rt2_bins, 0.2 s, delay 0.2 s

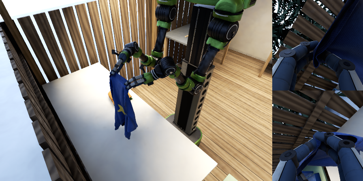R 663 -60 572, 85 23 -47, -26 -59 -76, 0, tips 0 -3 145, 12 2 146, -12 6 148. L 663 90 570, 96 -26 -9, -21 -47 -86, 0, tips 0 3 146, 12 -5 147, -12 -6 147. Base. Camera 1019 673 1134, -43 -62 -66, -79 61 -5

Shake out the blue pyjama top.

0 128 128 128 128 128 128 255 128 128 128 128 128 128 128 128 128 128 128 128 128 128 128 255 128 128 128 128 128 128 128 128 128 128 128 128
